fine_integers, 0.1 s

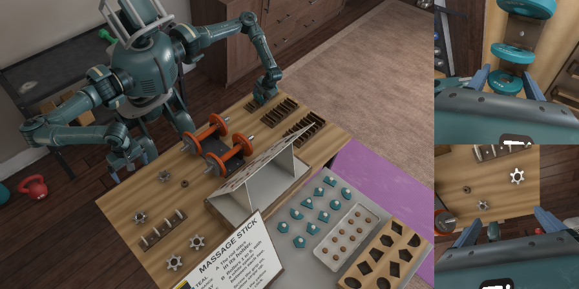R 389 -335 248, -2 0 -100, 0 -100 0, 110. L 317 447 36, -34 0 -94, 94 -1 -34, 67. Base. Camera 1085 -508 1216, -46 39 -79, 67 74 -3
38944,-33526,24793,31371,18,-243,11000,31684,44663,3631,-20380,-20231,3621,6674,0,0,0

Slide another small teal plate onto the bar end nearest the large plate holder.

38944,-33524,24793,31371,18,-243,11000,31686,44663,4281,-20382,-20230,3622,5679,-14,15,1
